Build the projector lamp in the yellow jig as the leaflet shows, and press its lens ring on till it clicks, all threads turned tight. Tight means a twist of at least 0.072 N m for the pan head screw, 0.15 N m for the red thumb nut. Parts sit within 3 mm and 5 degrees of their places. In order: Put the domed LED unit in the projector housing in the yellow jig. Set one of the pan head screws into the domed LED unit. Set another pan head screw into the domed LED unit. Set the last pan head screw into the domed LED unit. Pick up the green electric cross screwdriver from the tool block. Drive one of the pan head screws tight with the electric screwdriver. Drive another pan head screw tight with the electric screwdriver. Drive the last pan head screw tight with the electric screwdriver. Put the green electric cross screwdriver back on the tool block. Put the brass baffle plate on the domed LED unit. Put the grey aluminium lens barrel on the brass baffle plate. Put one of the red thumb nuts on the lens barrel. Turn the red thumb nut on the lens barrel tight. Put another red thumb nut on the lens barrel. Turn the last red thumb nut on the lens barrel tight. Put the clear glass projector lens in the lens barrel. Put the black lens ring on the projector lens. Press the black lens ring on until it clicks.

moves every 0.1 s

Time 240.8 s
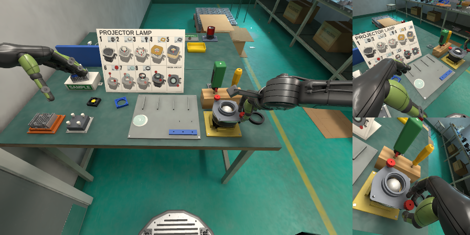C551 R563606341501600500511500599030t515525624i524569625m506569625r490540564l478540557e621536276 L425565334554582480465500406096t515512623i521394624m504394625r487393622l472396602e370564258 E499551

R501500500500458501500r500500502
R501500499499462501500r500500502e508500484
R501499500499465501500
R500498500500467500500l501499501e503505496
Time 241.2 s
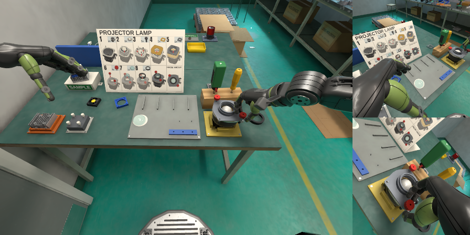C551 R563606341500600500455500589030t515525624i524570625m506569625r490540566l478540559e625537268 L425565334554582480465500406096t515512623i521394624m504394625r487393622l472396602e370564258 E499551

R500499500501468500500e503515499
R501500499500467500500e501520504
R500499499500465501500e499523508
R499499499500463501500e496524513
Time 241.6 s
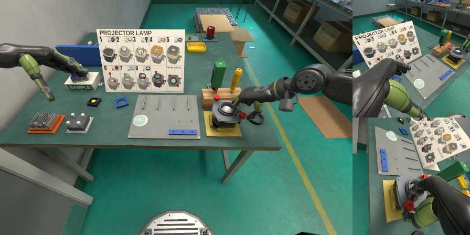C551 R563607342500600501418500558030t515525624i524570625m506569625r490540566l479539560e626545269 L425566334554582480465500406096t515512623i521394624m504394625r487393622l472396602e370564258 E499551

R500500499500461500500e492521518
R500499499500453500500
R499498499500445501500
R499498500500442501500
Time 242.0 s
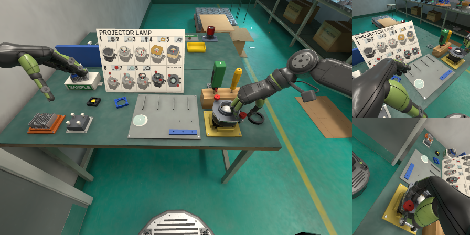C551 R563606342500600501400500493030t515525624i524570625m506569625r490540566l479539560e619551281 L425565334554582480465500406096t515512623i521394624m504394625r487393622l472396602e370564258 E499551

R500499500500441500500
R500499499500441500500e461495541
R500498499500442499500
R500497500501442499500e461493531
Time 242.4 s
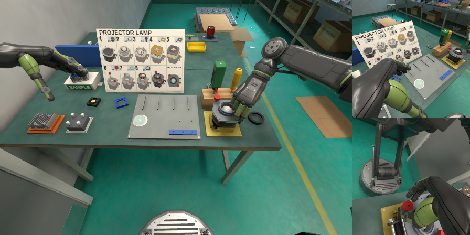C551 R562606341498600501440500420030t515525624i524570625m506569625r490540566l479539560e604551297 L425565333554582480465500406096t515512623i521394624m504394625r487393622l472396602e370564258 E499551

R500499500501441499500e464488525
R500499500501441499500e469478518
R501498500501443499500e475477513
R502498499500451499500e483479507
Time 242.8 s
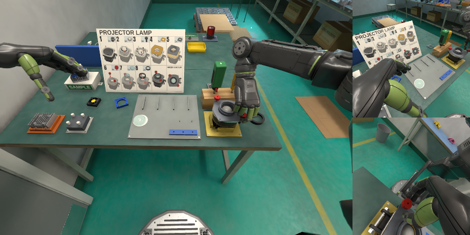C551 R562606341498600501522501402030t515525624i524570625m506569625r490540566l479539560e592544304 L426565333554582480465500406096t515512623i521394624m504394625r487393622l472396602e371564258 E499551

R502498499500462499500e489484504
R501499500500479500500
R501500499500493500500
hold
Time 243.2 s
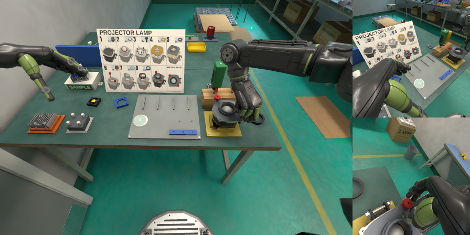C551 R562606341499600501555501416030t515525624i524570625m506569625r490540566l479539560e590540305 L426565333554582480465500406096t515512623i521394624m504394625r487393622l472396602e371564258 E499551

hold
R502499499500500500500t500505500i500495500m500495500
R503499499
R503499499500504500500t500505500i500495500m500495500
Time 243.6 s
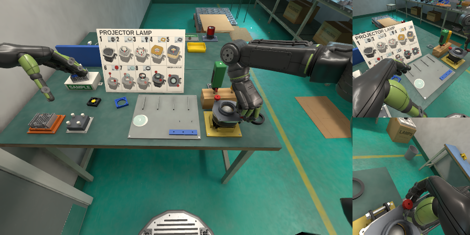C551 R562606341499600500554501416022t515529624i524566625m506565625r490540566l479539560e590540305 L426565333554582480465500406096t515512623i521394624m504394625r487393622l472396602e371564258 E499551

R502499499500511500500i499499499m500499499
R501499499500521500500t501506498i499497499m500498498r500500498l500500498e500501500
R501499499500532500500t501507498m500497499r500500497l501500497
R501499499500543499500
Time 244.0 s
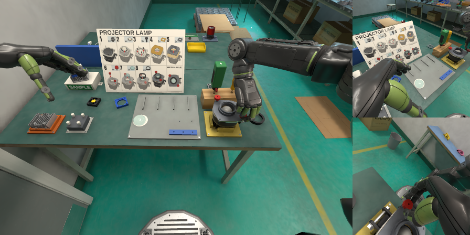C551 R562606342500600500520501402019t515530624i524565625m507564625r490540564l479539558e591541305 L426566333554582480465500406096t515512623i521394624m504394625r487393622l472396602e371564258 E499551

R501500498500551500500i500496500r500500497l501501497e517507491
R502500498501555500500t501507498m500497499r500500497
R502500498501556500500t502508498i499496499l500500498
R501500497500555500500t502509498m499496499r500500497l500500498e534502475
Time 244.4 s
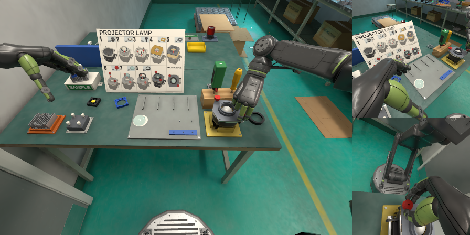C551 R563606342500600501442501418018t514530624i524563625m507563625r490540561l479540555e601544299 L425566333554582480465500406096t515512623i521394624m504394625r487393622l472396602e370564257 E499551

R501500497500555500500t503511498i499496499l500500498
R500500497500556500500t503511497r500501497l500501498e537496464
R500500497501556500500l500501498
R500501497501556500500r500501498
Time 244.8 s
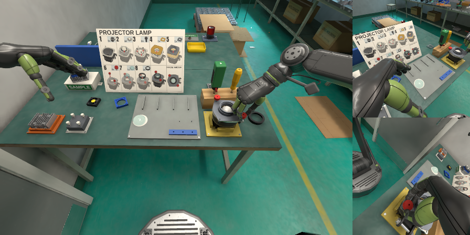C551 R563606342500600501401500487018t514530624i524563625m506562625r490541558l479541552e615543285 L425565333554582480465500406096t515512623i521394624m504394625r487393622l472396602e370564258 E499551

R500501497501554500500e526494462
R499501497501548500500r500501498l500501499
R499501497501541499500
R499501498501537499500
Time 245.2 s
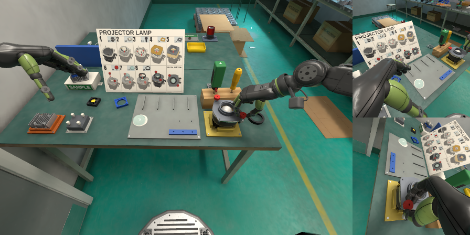C551 R563606342500600501415500553018t513530624i524563625m506562625r490542556l478542551e624540272 L425565334554582480465500406096t515512623i521394624m504394625r487393622l472396602e370564258 E499551

R499501498501534499500t504510497m500496498r499502499
R499501497501532500500e504497491
R499501497501532500500e504506494
R499501498500533499500e502512500
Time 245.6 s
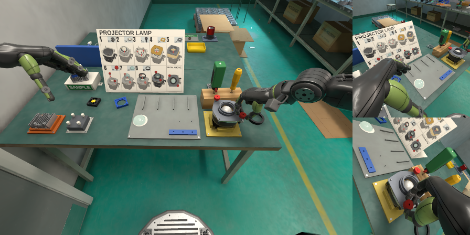C551 R563606342500600501450499587017t514531623i524563625m506562624r490543556l478542551e626539267 L425565334554582480465500406096t515512623i521394624m504394625r487393622l472396602e370564258 E499551

R498500498500535499500e499515506
R498500499501538499500
R498500499502542499500
R498499499501548499500
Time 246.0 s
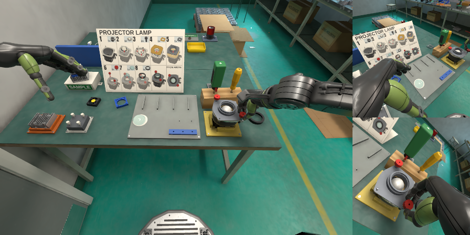C551 R563606342499600500507500600018t514530623i524563625m506562624r490543556l478542551e624542272 L425565334554582480465500406096t515512623i521394624m504394625r487393622l472396602e370564259 E499551

R498499500501552499500
R498499500501554499500
R499499500500555499500e463498544
R499499500500555499500
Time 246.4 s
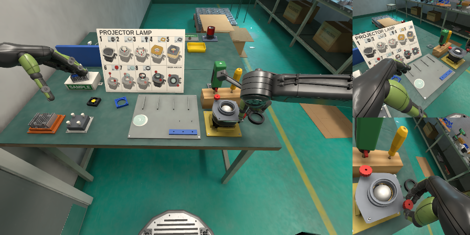C551 R563606341499600500577501564018t514530624i524563625m506562624r490543556l478542551e612542289 L425565334554582480465500406096t515512623i521394624m504394625r487393622l472396602e371564259 E499551

R499499500500555499500e460494535
R499499500500554499500e459481529
R499499500499554499500e460475523
R500499499499555499500e464481518
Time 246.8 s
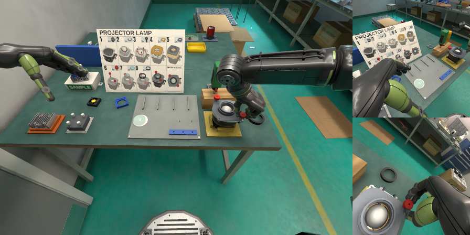C551 R562607341499600500599501488018t515531623i524564625m506562624r490543556l478542551e596536301 L426566334554582480465500406096t515512623i521394624m504394625r487393622l472396602e371564258 E499551

R500498499500548499500e472488513
R500499499500534499500e478487508
R500500499499524499500e472474505
R501499499499517500500t502509498i499494498e472470502
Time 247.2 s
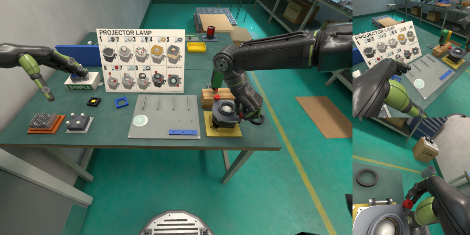C551 R562607341500600500582500443018t515531623i524564626m506562624r490543556l478542551e585528305 L426565333554582480465500406096t515512623i521394624m504394625r487393622l472396602e370564258 E499551

R501498499500509500500
hold
hold
hold
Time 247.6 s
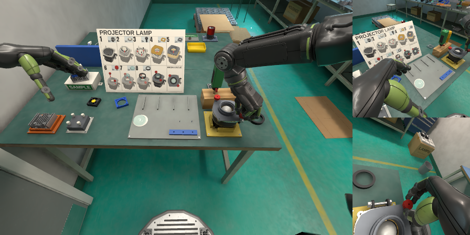C551 R562607341500600500579500439018t515531624i524564625m506562624r490543556l478542551e581524305 L426566333554582480465500406096t515512623i521394624m504394625r487393622l472396602e371564258 E499551

hold
Rt501506499i499497499m500498499
R501499499500498500500t500501500i500499500m500499500
R501499499500491500500t500498500i500502500m500502500
R501499499500482501500t500496500i500504500m500504500e500492497
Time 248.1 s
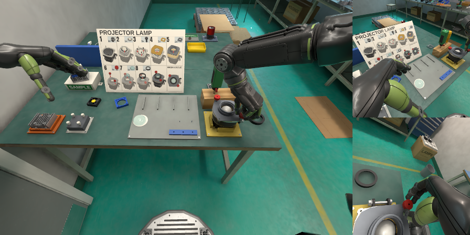C551 R562607341500600500585500447021t515529624i524566625m506563625r490543556l478542551e582524305 L426566333554582480465500406096t515512623i521394624m504394625r487393622l472396602e371564258 E499551

R502499499500469501500m500504500e509495494
R502499499500458500500e521503492
R501500499501450500500t500498500i500501500m500503500r500499502l500500502e530508489
R501500499501445501500i500501500r500498506l500499504e539514484
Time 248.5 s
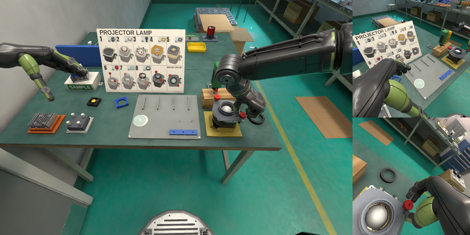C551 R562607341500600500600500509027t515526624i524568625m506568625r490543557l478542552e590524301 L426565333554582480465500406096t515512623i521394624m504394625r487393622l472396602e371564258 E499551

R501500499500443501500r500498504l501497504e545515478
R502499499501443500500r500498507l501498505e545517473
R501499499501442500500l500500503e548521466
R501500499500443500500r500500505l500501503
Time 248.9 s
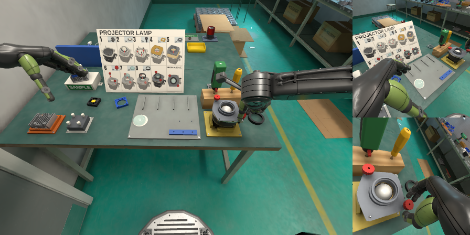C551 R562607341500600500558500581029t515525624i524569625m506569625r490540564l478540557e609531289 L425566333554582480465500406096t515512623i521394624m504394625r487393622l472396602e371564258 E499551

R502499500500444500500m501501501r500500502l500500502
R502499499500445500500
R502500499500451500500
R501500500500459501500l501500501
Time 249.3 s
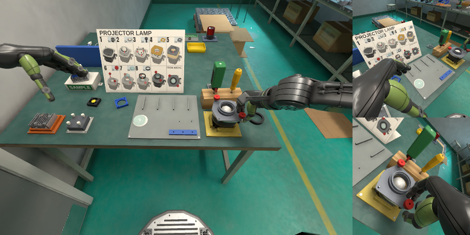C551 R563607341501600501486500599029t515525624i524569625m507570626r490540566l478539559e623537273 L425566334554582480465500406096t515512623i521394624m504394625r487393622l472396602e370564258 E499551

R501500500499463501500e508500484
R501499499499465501500
R501498499500467501500e503505495
R501499499500468500500e503514499
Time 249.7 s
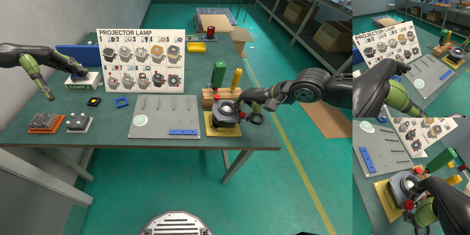C551 R563607341500600500440500580030t515525624i524569625m507570626r490540566l479539560e626538268 L425565334554582480465500406096t515512623i521394624m504394625r487393622l472396602e371564258 E499551

R501500500500467500500e501519504
R500500499500464501500e499523508
R499498499500461501500e496524513
R499499499500457500500e491523521
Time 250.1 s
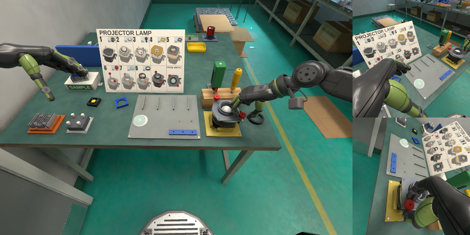C551 R563607342500600500408500538030t515525624i524569625m507570626r490540566l479539560e625547271 L425565334554582480465500406096t515512623i521394624m504394625r487393622l472396602e370564258 E499551

R500499499500450500500
R500499499500444501500
R500498500500442501500
R500498500500441500500e463502543
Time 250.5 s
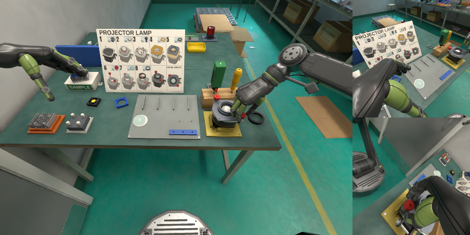C551 R563607342499600501409500459030t515525624i524569625m507570626r490540566l479539560e616553285 L425565334554582480465500406096t515512623i521394624m504394625r487393622l472396602e370564258 E499551

R500498499500441500500e460494541
R500498499500441500500
R501498500500441499500e462493530
R501499500501441499500e465487524
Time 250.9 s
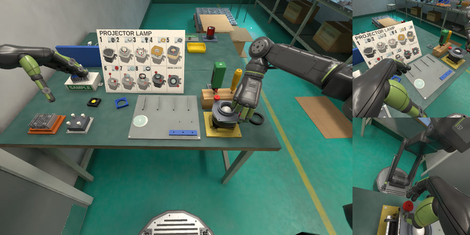C551 R562607341498600500472500404030t515525624i524569625m507570626r490540566l479539560e600552300 L425566333554582480465500406096t515512623i521394624m504394625r487393622l472396602e370564257 E499551

R501498500501441499500t500499500e470478518
R501498499501443499500e476477513
R501497500500452499500e483475506
R502499499500464500500
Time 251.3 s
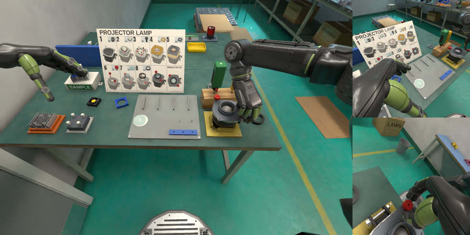C551 R562606341500600500547501412030t515524624i524569625m507570626r490540566l479539560e591542305 L426566333554582480465500406096t515512623i521394624m504394625r487393622l472396602e371564258 E499551

R501499500500480500500
hold
R501499499
hold
Rt500504500i500495500m500494500
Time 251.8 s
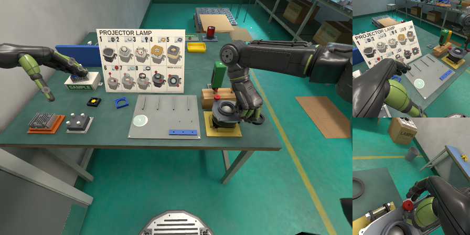C551 R562606341500600500556500417030t515524624i524569625m507570626r490540566l479539560e590540305 L426566333554582480465500406096t515512623i521394624m504394625r487393622l472396602e371564258 E499551

R501499499500501500500
R501499499500503500500i500495500m500494500
R501500499500506500500t500503501
R501500499500512500500t500501500m500499499
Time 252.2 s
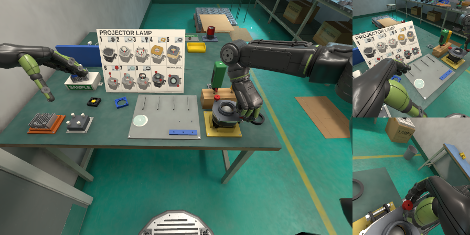C551 R562606341500600500552500415021t515527624i524564625m507563626r490540566l479539560e590541305 L426566333554582480465500406096t515512623i521394624m504394625r487393622l472396602e371564258 E499551

R501500499501522500500t501506498i499498499m500497498r500500498l500500498e501503500
R502500499501533500500t501510497i499496499m499495498r500500497
R502499499500544500500l501500497e510506495
R502499498500551500500t502509498i499495499m500495499r500500497
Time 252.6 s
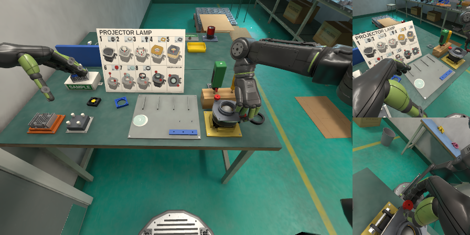C551 R562606341500600501508501400018t514529624i523563625m506562625r490540563l479540558e592542304 L426565333554582480465500406096t515512623i521394624m504394625r487393622l472396602e371564258 E499551

R502500498501555500500t502510498i499495499r500500497l501501498e524503487
R502500498501556500500i500495499m500495499l500500498
R502500498501556500500r500500497l500500498
R502500498500555500500m499495498l500500498e536501470
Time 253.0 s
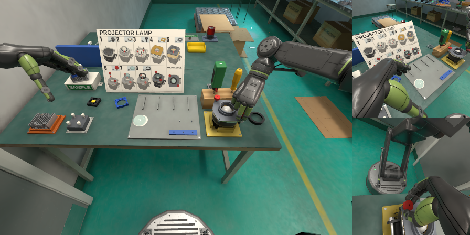C551 R563606342500600501433501426018t513529624i524562625m506562625r490540560l479540555e605544296 L426566333554582480465500406096t515512623i521394624m504394625r487393622l472396602e371564258 E499551

R502500498500556500500
R501501498501556500500t503508498i499497499m500496498r500501498l500501498e535495461
R501501497502556500500t503507499m500497499r500501498l500501498
R501501497501554500500t503506499
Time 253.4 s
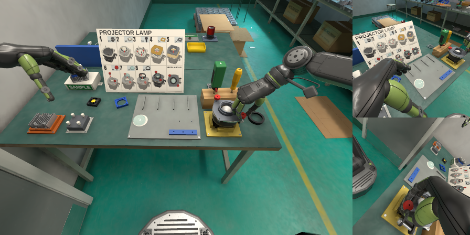C551 R563606342501600501400501499018t514529624i524562625m506562625r490541558l478541553e619542280 L425565333554582480465500406096t515512623i521394624m504394625r487393622l472396602e370564258 E499551

R501501498501547500500t503507498m500496499r500501499l500501499e519493468
R501501498501541499500t503508498
R501501498501537499500r500501499
R501501498501534500500t503508498i499495498m500495498r500501499l500500499
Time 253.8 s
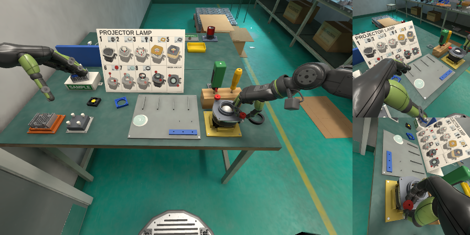C551 R563606342500600500420500559018t514530624i524562625m506562625r490541557l478542552e625539270 L425565334554582480465500406096t515512623i521394624m504394625r487393622l472396602e371564258 E499551

R500501497501532500500t503509498e505499490
R500501497501532499500i499494498m500494498r499501499e504508495
R500501498500534499500t502510498e502512500
R500501498501536500500e499514505
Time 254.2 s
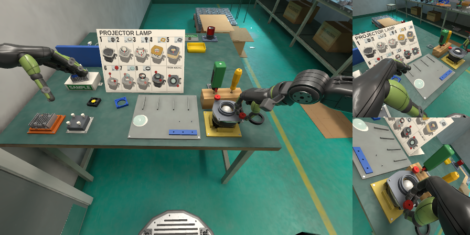C551 R563607342500600500457500590018t515530624i524562625m506562625r490542556l478542551e626541268 L425565334554582480465500406096t515512623i521394624m504394625r487393622l472396602e370564258 E499551

R500500499501538500500
R500500499501543499500
R499500499501548499500
R499500499501552499500
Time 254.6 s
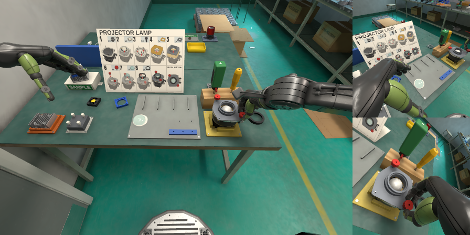C551 R563606342499600501518499598018t515529624i524562625m506561625r489543556l478542551e622542276 L425565334554582480465500406096t515512623i521394624m504394625r487393622l472396602e370564259 E499551

R499499499500554499500
R499499500500555499500t502509497i499496499m500496498r500501500
R499499500500556499500m500496499e461500540
R498499499500555499500t503508498i499497500m500497499e461492534
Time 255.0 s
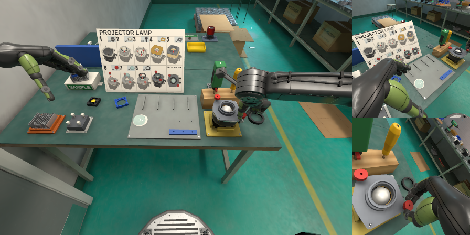C551 R563607342499600500584501554018t514529624i523562625m506561625r490543556l478542551e608542293 L425565334554582480465500406096t515512623i521394624m504394625r487393622l472396602e371564258 E499551

R498499499500555499500t503510498m500496499e458479529
R499499500500555499500t503510498i499495499m500495498e459475523
R499499500499555499500m500494498e465482517
R499499500499546500500t503508498i500495498m500495498e474490512
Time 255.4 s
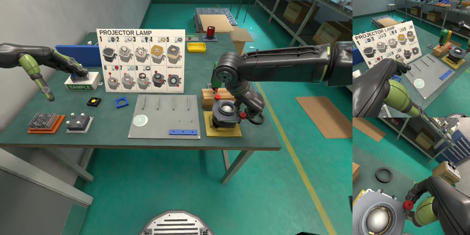C551 R562607341500600500597500476018t514530624i523563626m506562625r490543556l478542551e592534303 L426565334554582480465500406096t515512623i521394624m504394625r487393622l472396602e371564258 E499551

R499499499500531500500t503506499i500496499e481489507
R499500499500522500500t502504499m500496499e475474504
R500499499500517500500t502505499r500500501l501500501e472469502
R500498500500510500500
